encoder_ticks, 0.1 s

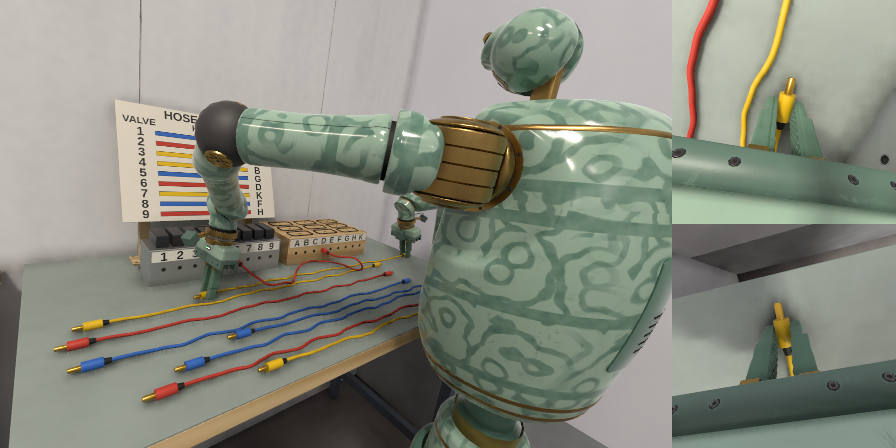R joints 79 47 -94 68 -137 92 -91, 543 -429 14, 0 -27 -96, -100 0 0, 15. L joints 98 41 -127 77 113 -73 155, 526 355 14, -2 16 -99, 99 14 1, 15. Torso joints 362. Base. Camera -158 632 378, 71 -67 -23, -65 -74 15
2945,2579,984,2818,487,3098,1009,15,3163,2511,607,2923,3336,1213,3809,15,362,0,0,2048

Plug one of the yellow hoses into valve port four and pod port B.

2947,2578,983,2816,487,3098,1007,0,3166,2512,607,2925,3337,1211,3811,0,362,0,0,2048
